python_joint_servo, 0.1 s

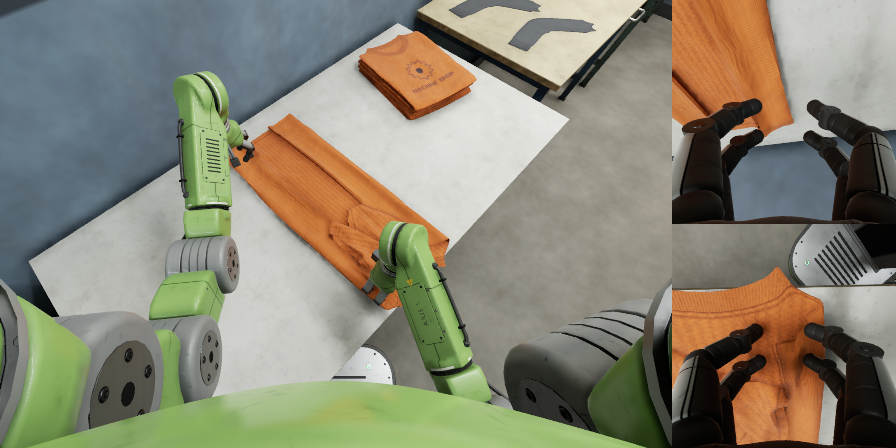R joints -19 -40 42 101 133 129 18, 308 -120 21, 0 0 -100, -70 71 0, 40, tips 19 -28 147, 18 28 147, -18 28 147, -18 -28 146. L joints 6 12 37 65 133 123 70, 617 272 131, 24 10 -97, -49 87 -2, 44, tips 19 30 146, 18 -30 147, -18 -30 146, -18 30 147. Torso joints 749. Base. Head 0 63. Camera 96 0 775, 45 0 -89, 0 -100 0
right.servo_j([-0.331, -0.699, 0.735, 1.760, 2.329, 2.254, 0.309])
right.gripper.move(0.040)
right.move_thumb(0.019, -0.028, 0.147)
right.move_index(0.018, 0.028, 0.147)
right.move_middle(-0.018, 0.028, 0.147)
right.move_ring(-0.018, -0.028, 0.146)
left.servo_j([0.101, 0.207, 0.639, 1.136, 2.314, 2.149, 1.215])
left.gripper.move(0.044)
left.move_thumb(0.019, 0.030, 0.146)
left.move_index(0.018, -0.030, 0.147)
left.move_middle(-0.018, -0.030, 0.146)
left.move_ring(-0.018, 0.030, 0.147)
torso.move(0.749)
base.move(0.000, 0.000, 0.000)
head.move(-0.001, 1.101)

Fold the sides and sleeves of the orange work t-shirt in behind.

right.servo_j([-0.332, -0.711, 0.766, 1.765, 2.302, 2.294, 0.283])
left.move_ring(-0.018, 0.030, 0.146)
